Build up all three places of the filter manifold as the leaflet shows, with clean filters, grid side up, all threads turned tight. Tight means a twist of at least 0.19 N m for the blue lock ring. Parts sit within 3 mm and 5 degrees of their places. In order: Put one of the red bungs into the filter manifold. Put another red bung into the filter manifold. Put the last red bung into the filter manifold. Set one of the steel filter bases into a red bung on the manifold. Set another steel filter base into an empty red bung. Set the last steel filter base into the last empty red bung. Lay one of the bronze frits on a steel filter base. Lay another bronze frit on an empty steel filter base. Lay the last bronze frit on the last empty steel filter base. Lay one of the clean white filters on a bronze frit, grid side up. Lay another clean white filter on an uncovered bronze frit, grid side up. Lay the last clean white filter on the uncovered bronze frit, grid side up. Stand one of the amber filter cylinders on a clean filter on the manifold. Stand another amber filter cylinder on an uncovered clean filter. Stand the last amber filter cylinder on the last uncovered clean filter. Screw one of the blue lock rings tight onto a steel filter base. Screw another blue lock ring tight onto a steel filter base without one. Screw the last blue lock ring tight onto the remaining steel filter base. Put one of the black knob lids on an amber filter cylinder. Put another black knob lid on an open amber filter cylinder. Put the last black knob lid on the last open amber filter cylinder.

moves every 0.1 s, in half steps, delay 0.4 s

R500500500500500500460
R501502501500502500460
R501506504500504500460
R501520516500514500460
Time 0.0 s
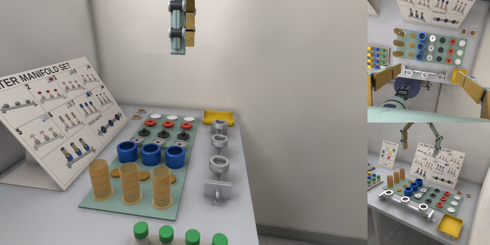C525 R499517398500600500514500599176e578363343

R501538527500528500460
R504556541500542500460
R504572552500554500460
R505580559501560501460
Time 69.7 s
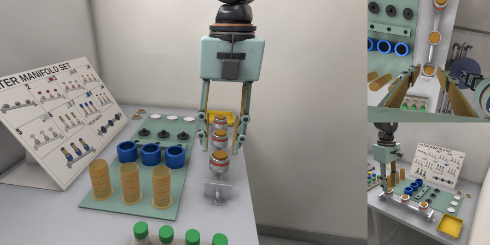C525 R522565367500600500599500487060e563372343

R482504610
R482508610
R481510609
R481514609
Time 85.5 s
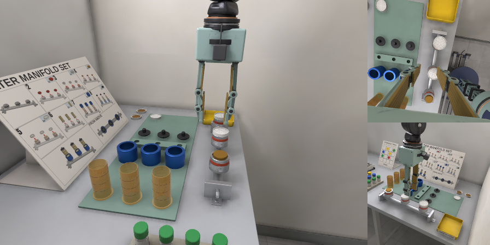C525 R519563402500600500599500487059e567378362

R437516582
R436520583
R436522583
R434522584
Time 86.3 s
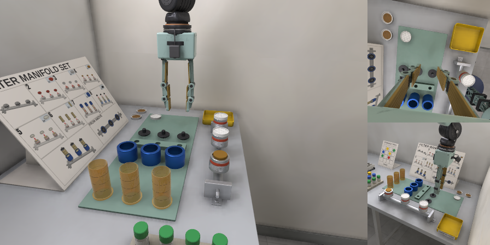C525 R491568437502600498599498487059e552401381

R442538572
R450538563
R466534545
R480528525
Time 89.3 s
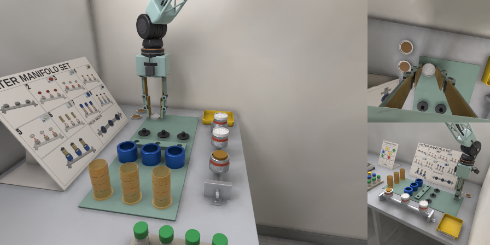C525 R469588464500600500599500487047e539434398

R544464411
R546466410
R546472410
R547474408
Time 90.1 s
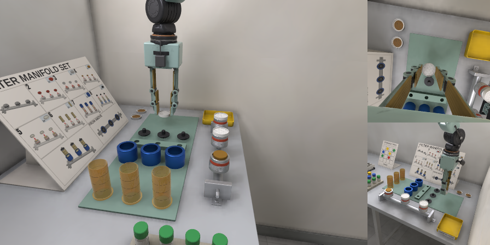C525 R484574436498600502599502487047e548403379

R547482408
R547482408
R546482407
R546484407
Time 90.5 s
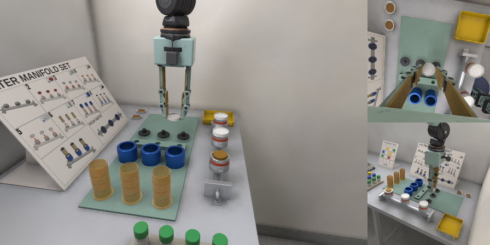C525 R494569416498600502599502487047e554390368

R549486407
R549488407
R547490408
R547494408
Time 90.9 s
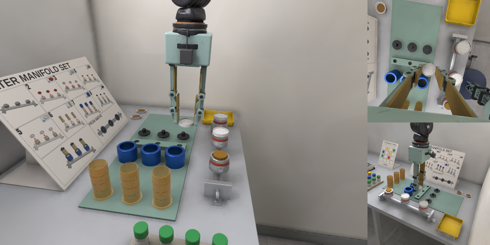C525 R505565396499600502599502487047e559380357

R543498415
R537504427
R527510445
R517514466
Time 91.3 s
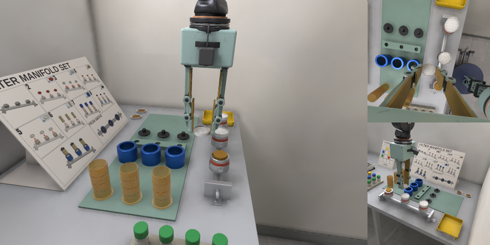C525 R515562377499600502599502487047e563372346

R507512484
hold
hold
R499502501
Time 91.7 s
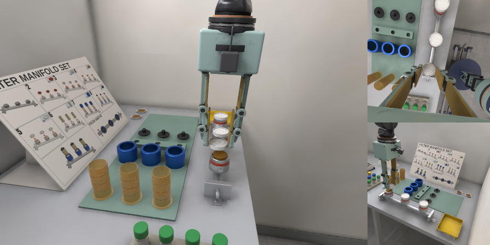C525 R523564363499600502599501487047e563370340

hold
hold
R501504499
R501508499
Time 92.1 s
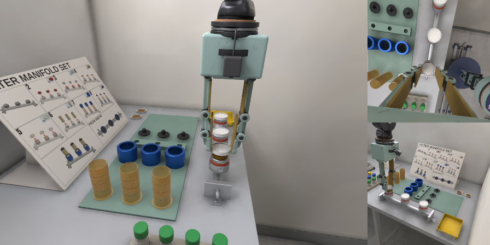C525 R523565362500600500599500487047e563371341

R500514500
R500516500
R500512500
R500506500
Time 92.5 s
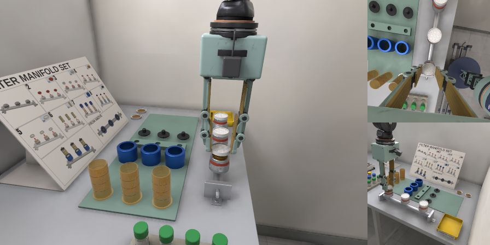C525 R523566362500600500599500487047e562372341

hold
hold
hold
R500500500500500500512
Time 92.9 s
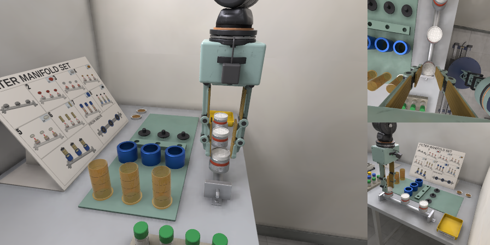C525 R523568362500600500599500487047e560373342

hold
hold
hold
R500500500
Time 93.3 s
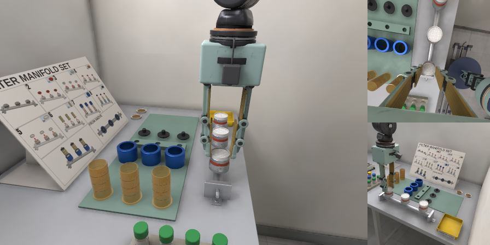C525 R523568362500600500599500487047e560373342

R500494500
R496486499
R483472491
R466460480
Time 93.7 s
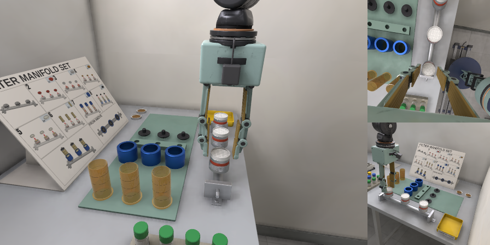C525 R523568362500600500599500487059e560373342

R439460467
R418468457
R406478450
R407486449
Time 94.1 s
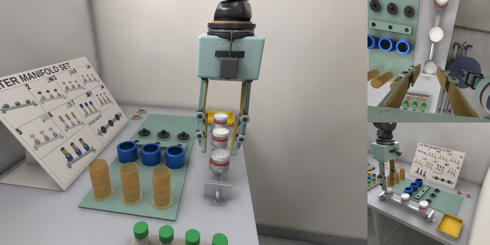C525 R521564360500600500599500487059e562372340

R410500451
R420514458
R444522471
R469526483
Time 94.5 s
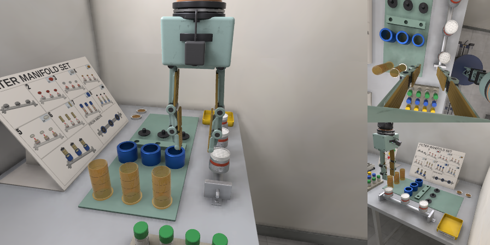C525 R501557349501600501599499487059e557371328

R487520493
R496510499
hold
hold
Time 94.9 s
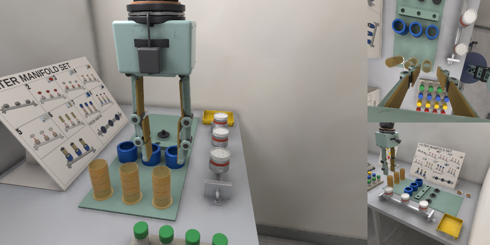C525 R489561343502600501599498487059e548377324

hold
R500508500500500500494
R499518501
R499528501
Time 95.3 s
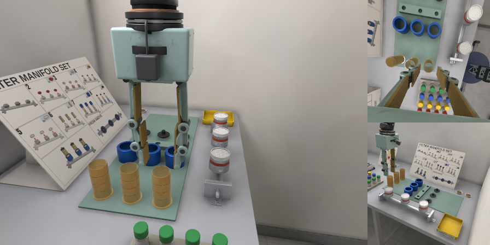C525 R488562342500600500599500487059e548377325

R499534501
R500536500
R500534500
R500524500
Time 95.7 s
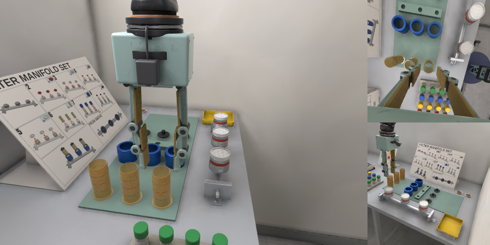C525 R488566343501600500599499487053e545379326

R500512500
hold
hold
R500500500500500500485
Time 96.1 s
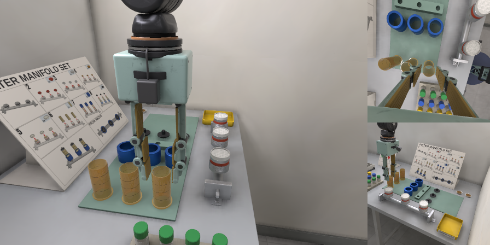C525 R488572343501600500599499487053e540384327

hold
hold
hold
hold
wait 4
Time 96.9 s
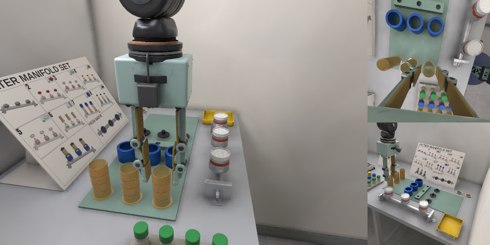C525 R488573343500600500599500487053e540384327

R500494500500500500497
R501486501
R508470514
R518458530
R532448553
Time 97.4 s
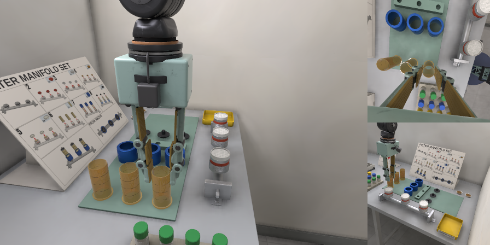C525 R488573343500600500599500487041e540384327

R541448570
R546450581
R548456585
R548460585
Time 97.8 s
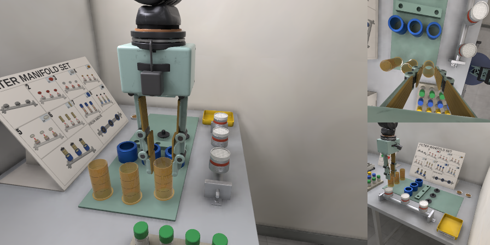C525 R491566347500600500599500487041e548378330

R549462584
R550464585
R550468588
R549470589
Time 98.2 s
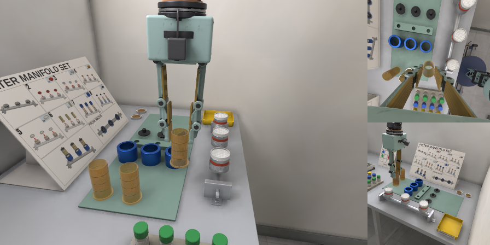C525 R500556364499600499599501487041e561372339

R550472588
R552476589
R552480589
R552486592
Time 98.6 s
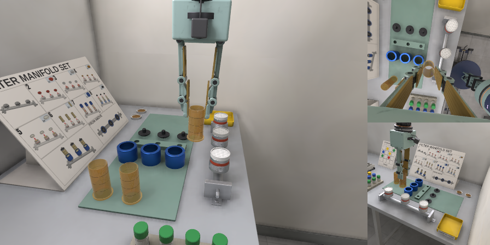C525 R511548383499600499599501487041e571368347

R553492591
R549504584
R541516572
R527526550
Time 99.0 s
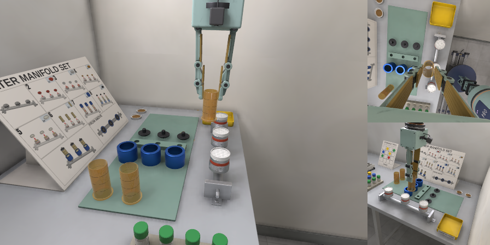C525 R522543402499600499599501487041e580367355

R514528526
R503520509
R499512501503500500500
hold
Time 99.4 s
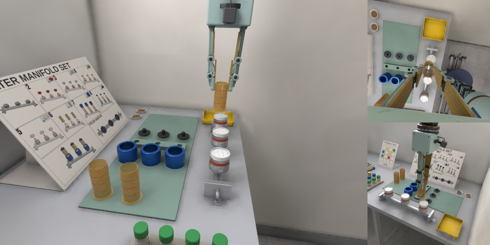C525 R531544419500600498599500487041e583370365

hold
hold
R500504500
R501508501
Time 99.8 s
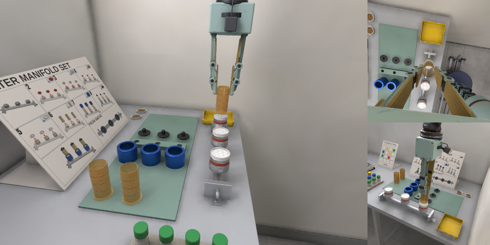C525 R532548421500600500599500487041e582371366

R501512501
R500514500
R500512500
R500506500
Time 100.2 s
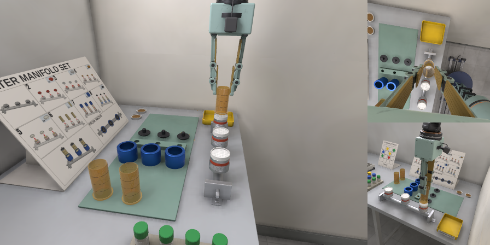C525 R532548421500600500599500487041e582372367

hold
hold
R500500500500500500513
hold
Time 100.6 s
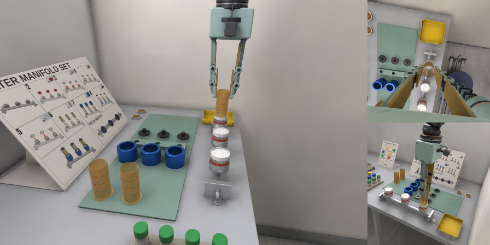C525 R532551421500600500599500487041e581373368

hold
hold
R500496500
R500492500
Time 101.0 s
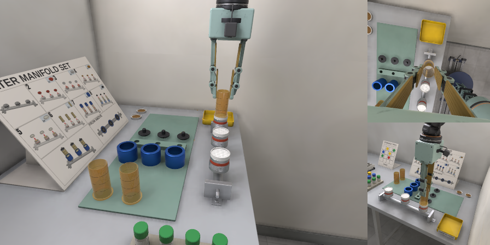C525 R532551421500600500599500487052e581373368

R499478499
R497460497
R486454483
R466464460
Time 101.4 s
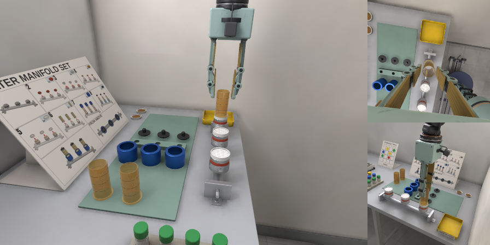C525 R532550421500600500599500487054e581372367

R448480439
R438492426
R433502420
R430506418
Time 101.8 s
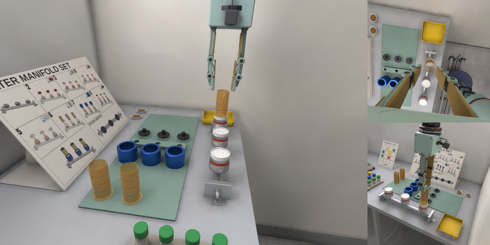C525 R529542417500600500599501487054e583368361

R433510418
R431512419
R431516419
R431518419
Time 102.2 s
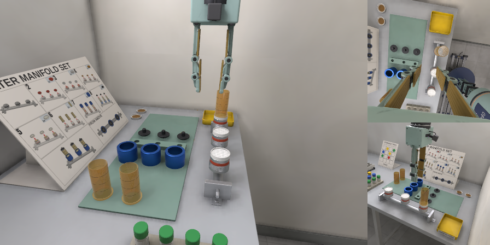C525 R515541400501600501599499486054e576368351

R431520419
R431520419
R433522420
R433526420
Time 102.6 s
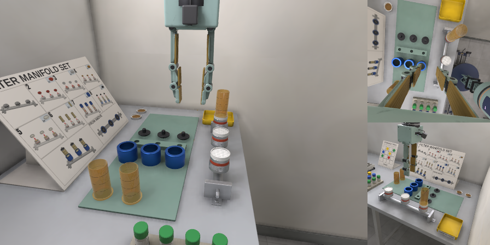C525 R501544383501600501599499487054e566370343

R433530423
R433534423
R438538426
R444540435
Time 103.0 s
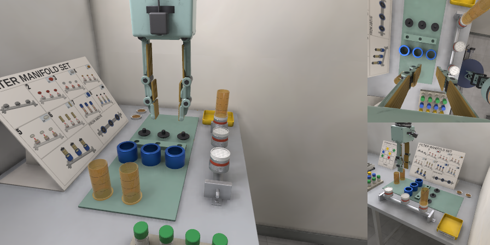C525 R487549365501600501599499487054e556374335

R458540452
R473536470
R487526487
R496514496
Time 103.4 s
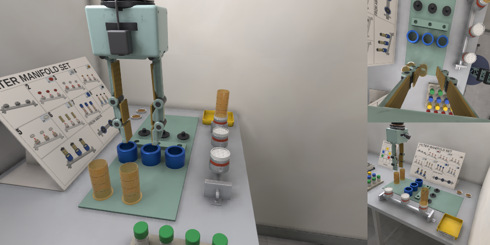C525 R474556349501600501599499487054e544380327

hold
hold
hold
R500502500
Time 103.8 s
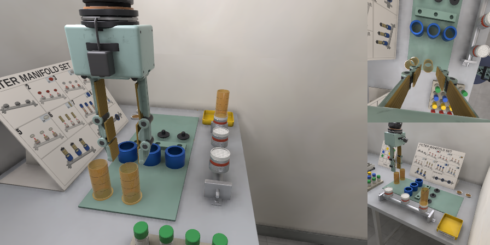C525 R470562345501600500599499487054e539384326

hold
hold
R500506500
R497516500
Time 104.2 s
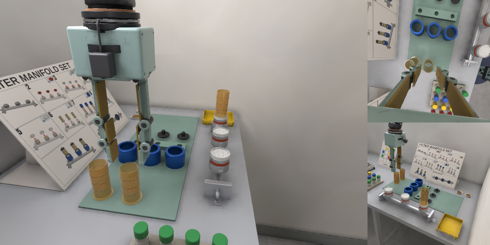C525 R470562345500600500599500487054e540384326

R497528500
R497534500
R500536500
R500534500
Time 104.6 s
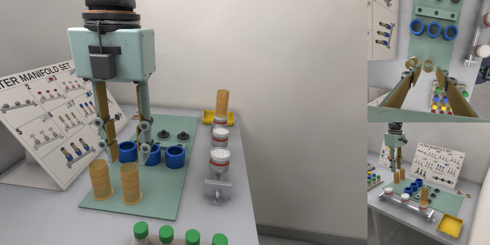C525 R470564345500600500599500487054e538385326

R500524500
R500512500
hold
hold
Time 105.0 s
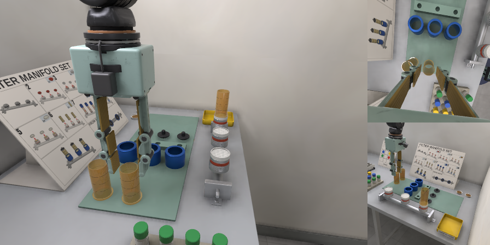C525 R470571345500600500599500487054e534390327

hold
R500500500500500500484
hold
hold
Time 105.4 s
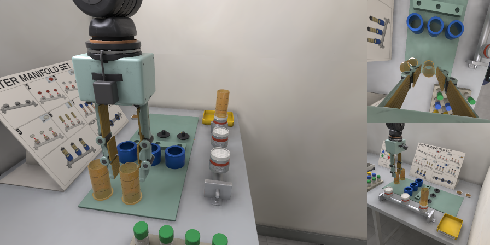C525 R470573345500600500599500487054e533390328

hold
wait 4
R500498500
R500494500
R501486501
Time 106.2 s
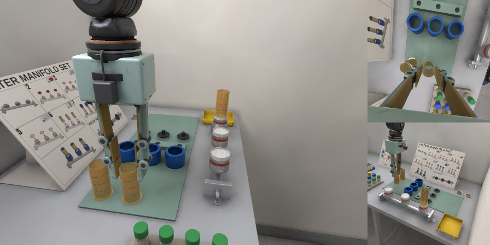C525 R470573345500600500599500487041e533390328

R514468511
R532452524
R553444540
R568448554
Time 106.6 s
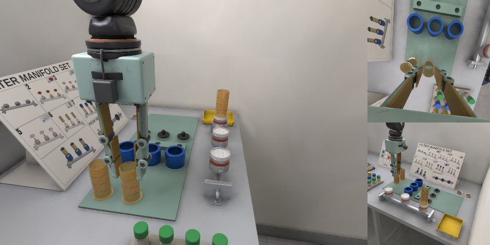C525 R470572345500600500599500487041e534390327

R577452561
R580456564
R580462564
R583464564
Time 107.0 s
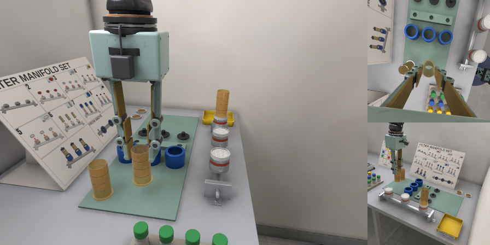C525 R480561353499600500599501487041e546380331

R584468566
R584470566
R586474567
R586478567
